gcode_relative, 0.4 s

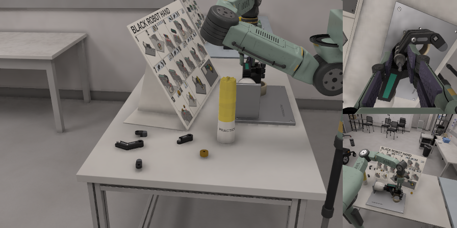R 459 -336 149, 0 0 -100, -95 -32 0, 27. Base. Camera 512 1155 609, 15 -89 -43, -99 -16 -2

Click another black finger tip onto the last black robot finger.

G91 G1 X-0.8 Y-2.0 Z-0.3 A0.0 B0.0 C0.0 S27.1
